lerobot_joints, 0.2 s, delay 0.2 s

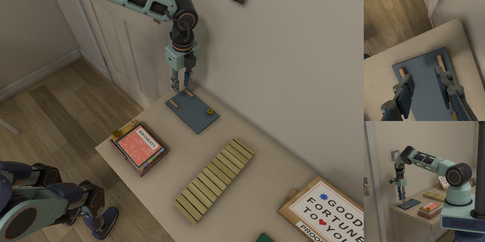R joints 21 75 -40 56 44 62 65, 540 -408 84, -1 0 -100, 84 -54 -1, 38. Torso joints 423. Base. Camera 56 -579 676, 49 17 -86, 35 -94 2
{"j1.pos": 21.4, "j2.pos": 74.8, "j3.pos": -39.6, "j4.pos": 55.9, "j5.pos": 43.8, "j6.pos": 62.3, "j7.pos": 64.6, "grip.pos": 28, "t1.pos": 423.2, "forward.pos": 0.0, "left.pos": 0.0, "turn_left.pos": 0.0}

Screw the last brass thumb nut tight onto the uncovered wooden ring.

{"j1.pos": 24.9, "j2.pos": 80.7, "j3.pos": -38.0, "j4.pos": 44.0, "j5.pos": 42.2, "j6.pos": 64.9, "j7.pos": 60.3, "grip.pos": 28, "t1.pos": 423.3, "forward.pos": -0.1, "left.pos": -0.1, "turn_left.pos": 0.0}
